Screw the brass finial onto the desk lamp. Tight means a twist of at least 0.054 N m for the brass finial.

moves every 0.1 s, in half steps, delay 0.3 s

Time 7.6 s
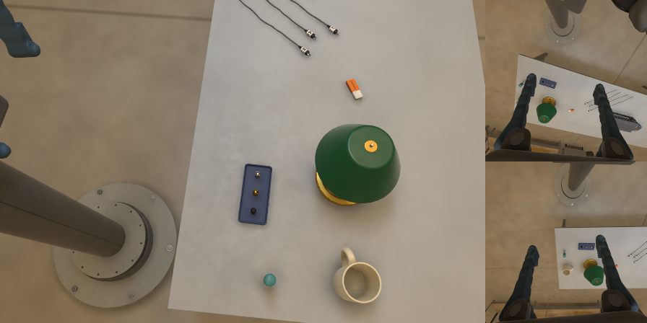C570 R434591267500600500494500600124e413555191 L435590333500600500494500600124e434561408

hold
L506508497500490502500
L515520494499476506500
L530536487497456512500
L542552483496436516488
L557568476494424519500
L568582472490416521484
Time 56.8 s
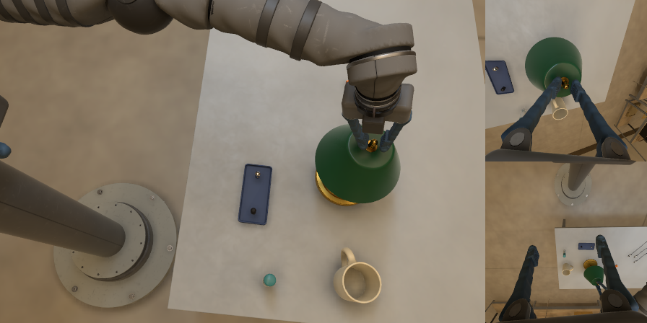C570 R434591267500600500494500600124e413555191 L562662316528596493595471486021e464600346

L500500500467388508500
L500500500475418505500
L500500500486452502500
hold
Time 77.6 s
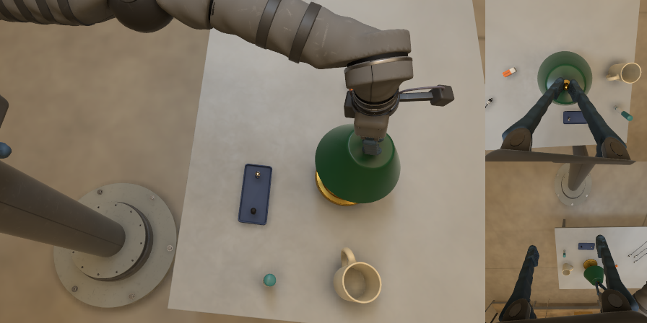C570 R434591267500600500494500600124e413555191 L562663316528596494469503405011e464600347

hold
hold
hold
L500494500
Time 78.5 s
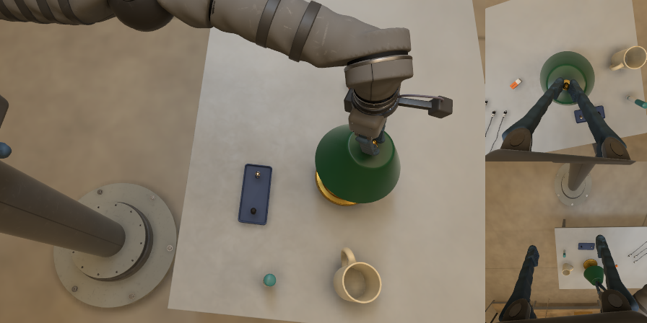C570 R434591267500600500494500600124e413555191 L562663316528596493452508413011e464600348

hold
hold
L498500500
L496488502
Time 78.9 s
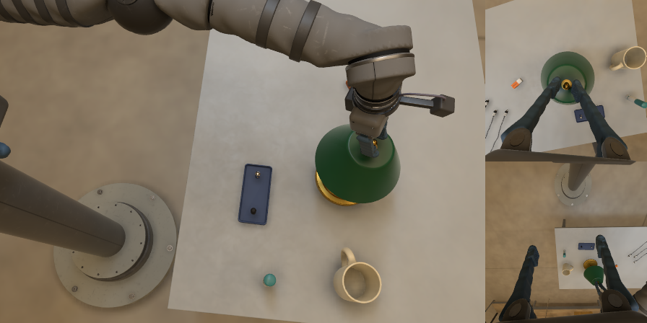C570 R434591267500600500494500600124e413555191 L562662316528596494452508413024e464600346

L492472503500500500514
L483452504
L473438507500500500533
L457426509
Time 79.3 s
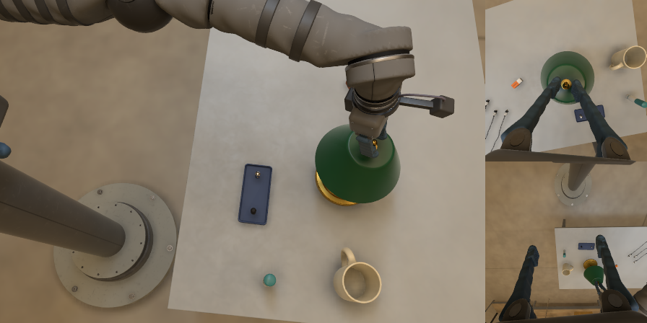C570 R434591267500600500494500600124e413555191 L562662316528596494452509413024e464599347

L442422514500500500540
L434432515
L434446517
L444464514
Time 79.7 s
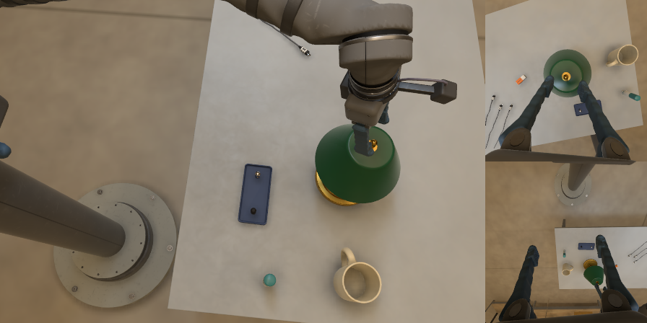C570 R434591267500600500494500600124e413555191 L557651317529596494452509413067e463590356

L459476509
L475486505
hold
hold
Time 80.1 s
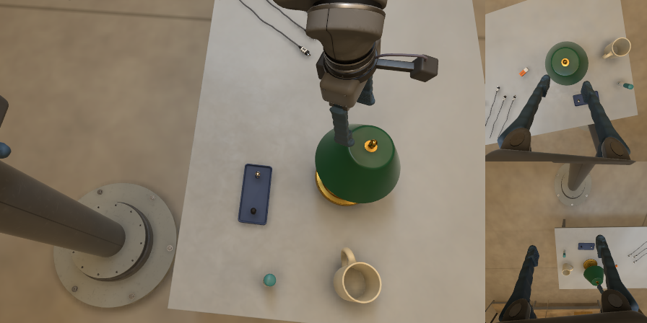C570 R434591267500600500494500600124e413555191 L548643320529595494452510413069e459577369

hold
hold
hold
hold
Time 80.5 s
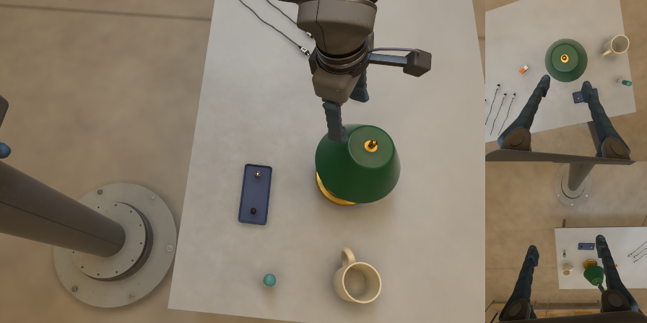C570 R434591267500600500494500600124e413555191 L545641320529596494452509413069e458575372

hold
hold
hold
hold
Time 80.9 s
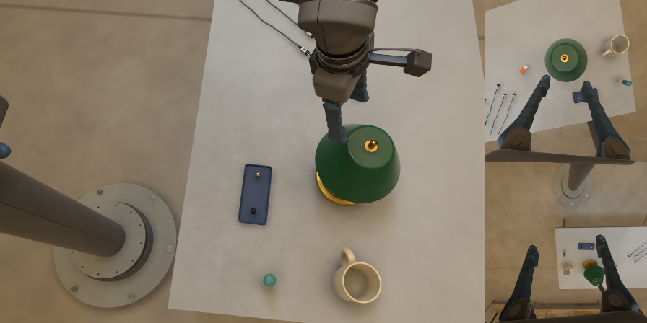C570 R434591267500600500494500600124e413555191 L545641320529596494452509413069e458575372

hold
hold
hold
hold
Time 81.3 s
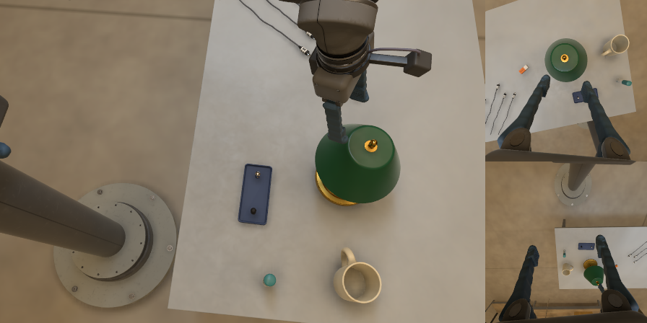C570 R434591267500600500494500600124e413555191 L545641320528596494452509413069e458575372

done
